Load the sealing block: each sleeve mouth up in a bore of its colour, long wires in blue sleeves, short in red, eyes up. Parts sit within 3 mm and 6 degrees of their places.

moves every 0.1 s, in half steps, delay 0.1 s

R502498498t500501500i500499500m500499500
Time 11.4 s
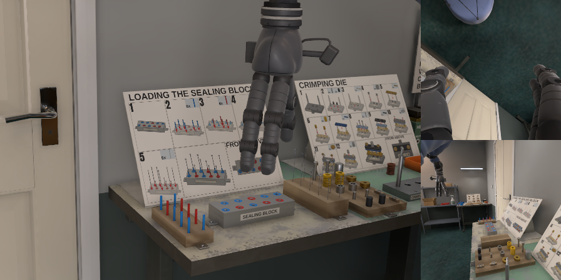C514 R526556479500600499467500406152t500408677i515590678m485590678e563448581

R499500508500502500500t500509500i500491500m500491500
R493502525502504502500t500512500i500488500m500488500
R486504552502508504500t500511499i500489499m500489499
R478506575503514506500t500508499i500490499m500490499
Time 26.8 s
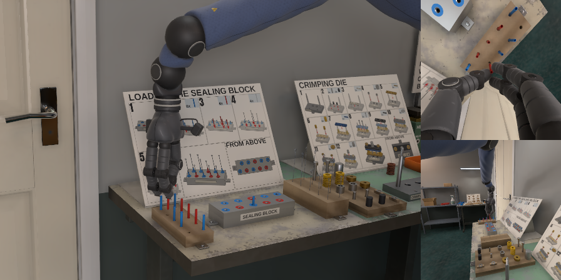C514 R478607580499600491461492408000t500490677i515510679m485507678e583484616

R588462515e559458558
R603482519e564472569
R605496519e562484570
R600508515e558494566
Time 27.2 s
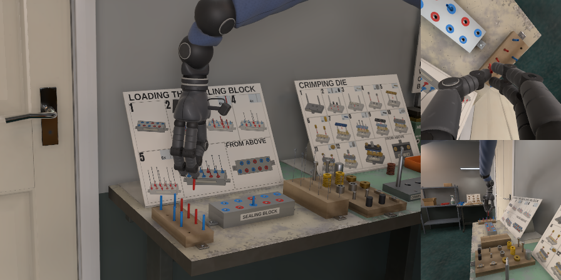C514 R493600583499600491461491408000t500490677i515510679m485507678e594477627

R592516514e551500559
R576528512e535510548
R557532508e522516536
R532534502
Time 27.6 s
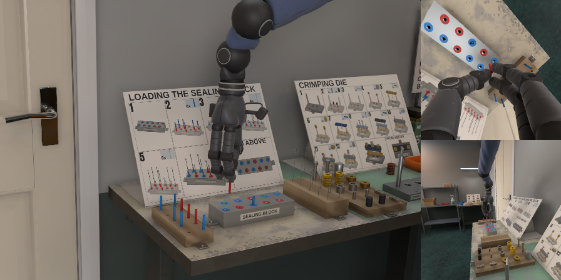C514 R513604587499600491461491408000t500490677i515510679m485507678e606475640

R514528500
R504516498
hold
hold
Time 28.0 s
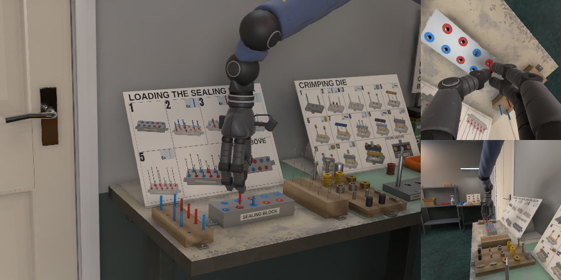C514 R517610588500600491461492408000t500490677i515510679m485507678e607479643

hold
R502506498
R502516498502500500500
R502526498
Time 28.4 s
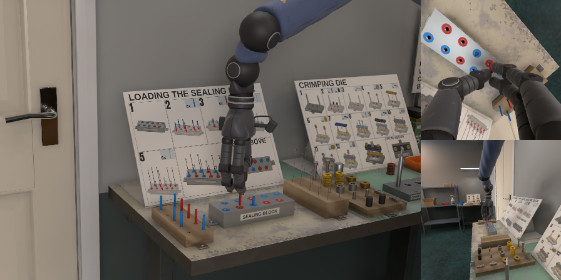C514 R518611588500600491461492408000t500490677i515510679m485507678e606479643

R500532496502500500500
R500532496502500500500e483518494
R502524498
R502512498
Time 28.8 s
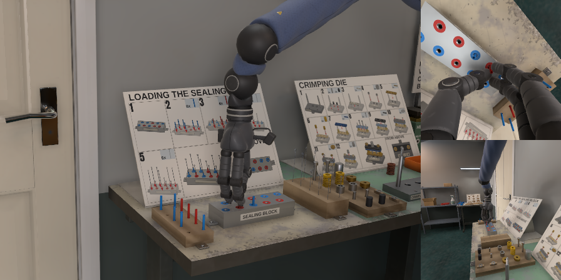C514 R517619588501600492461493408000t500490677i515510679m485507678e603483642

R502502498
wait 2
Ri500498499
Rt500501500i500499500
Rt500499500i500501500m500501500
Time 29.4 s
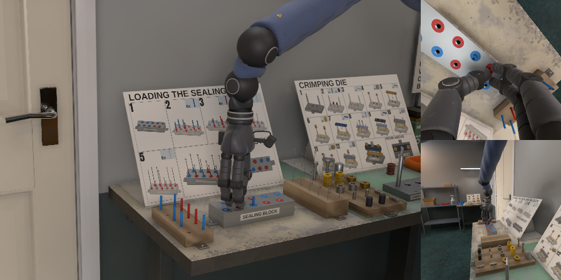C514 R517619588500600492461493408000t500490677i515510679m485507678e603483642

Rt500498500i500502500m500503500
Rt500496500i500503500m500504500
Rt500495500i500504500m500505500
Rt500491500i500506499m500507500
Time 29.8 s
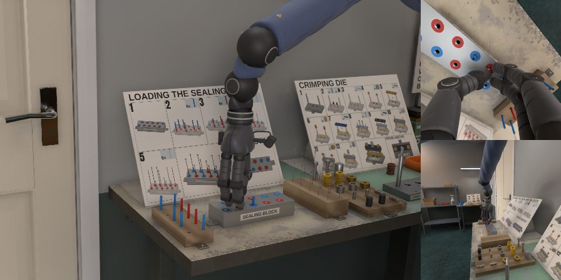C514 R517619588500600492461493408000t500489676i515512679m485509678e603483642

Rt500491500i500504499
Rt500492501
hold
R500494498
